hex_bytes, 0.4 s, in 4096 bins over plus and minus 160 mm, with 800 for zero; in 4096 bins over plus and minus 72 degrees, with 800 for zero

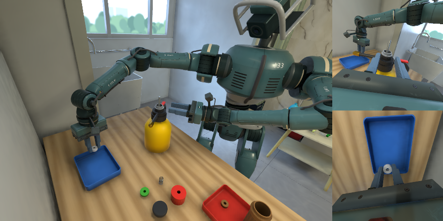R -254 454 465, -1 100 0, -64 -1 -77, 23. L 51 311 571, -97 0 24, 24 0 97, 40. Base. Camera 534, 4 50 87, 100 -7 0

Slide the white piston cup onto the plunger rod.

9174EF4CD7F77FE994D5C8A7807A7B8008008009B0800800800
